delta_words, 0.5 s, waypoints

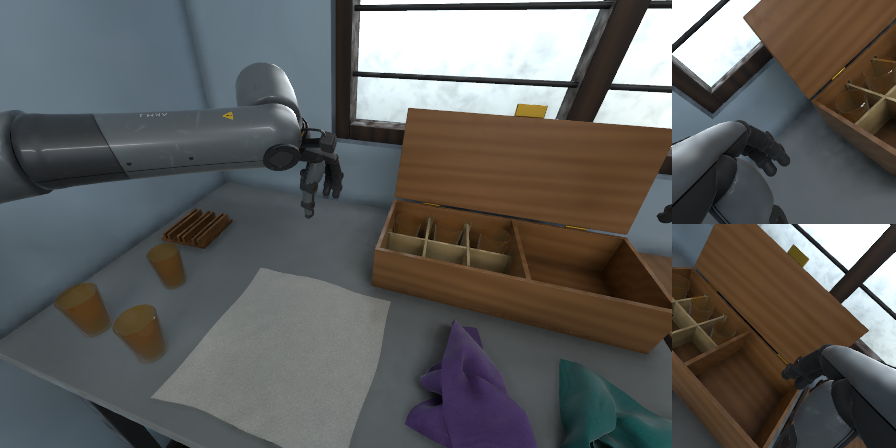R 447 212 274, -1 100 -1, 13 1 99, 96, tips 17 -13 122, 29 106 123, 6 107 125, -18 107 121. L -28 280 491, 0 100 0, -45 0 -89, 68, tips 17 -4 123, 27 -89 125, 6 -89 124, -13 -40 66. Base. Head 17 34. Camera 439, 0 56 83, 100 0 0

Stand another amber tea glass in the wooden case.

R right 0 L left 131 up 5 near 29 cw 10 open 7t500505500i500495500m500495500r500500500 B500500500
